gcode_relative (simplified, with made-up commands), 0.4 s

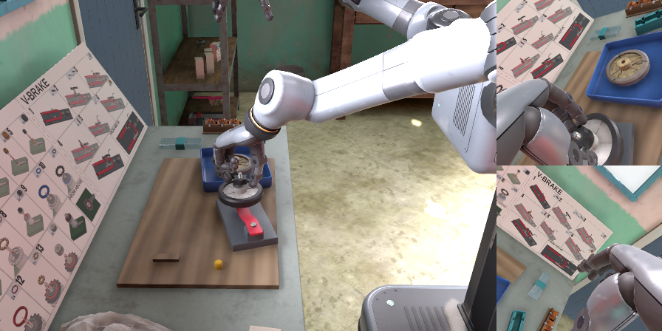R 575 -193 331, 0 0 -100, 100 0 0, 96, tips 17 -13 122, 29 106 123, 6 107 125, -18 107 121. L 569 151 100, -1 1 -100, -84 55 1, 35, tips 17 -21 124, 26 -72 125, 6 -72 124, -13 -40 66. Camera 522 952 581, 4 -87 -49, -100 -3 -1

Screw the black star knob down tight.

T1 G91 G1 X0.1 Y0.4 Z0.0
T2 G91 G1 X1.2 Y-0.3 Z0.0 A0.0 B-0.3 C34.5 S34.9
